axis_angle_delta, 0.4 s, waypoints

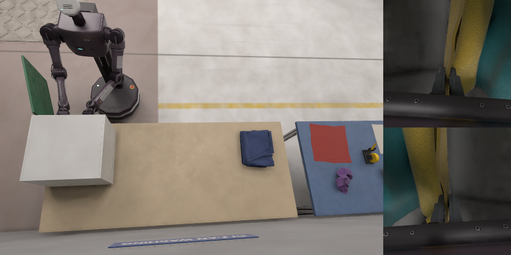R 786 -127 965, 89 4 -46, 46 2 89, 6. L 782 43 966, 88 4 -46, -46 -2 -89, 7. Base. Camera 1245 596 2686, -33 10 -94, 1 99 10

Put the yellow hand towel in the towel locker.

right position: -2.8 -0.1 -3.3; rotation: -0.05 1.00 0.00 10.3; gripper: 0.4
left position: -2.9 -0.1 -3.4; rotation: -0.05 1.00 0.00 9.9; gripper: 0.7
base: 0.0 0.0 0.0
